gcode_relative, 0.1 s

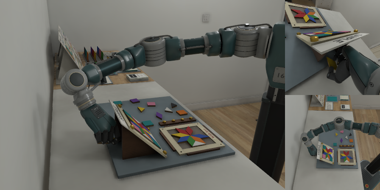R 500 -473 858, -14 -4 -99, 8 99 -6, 11, tips 17 28 107, 18 65 108, 7 44 66, -9 40 59, -21 40 53. Base. Camera 1014 -39 1287, -80 -47 -37, -52 86 2

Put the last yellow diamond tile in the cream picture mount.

G91 G1 X9.1 Y-11.0 Z13.0 A-3.9 B-0.6 C-1.5 S0.0
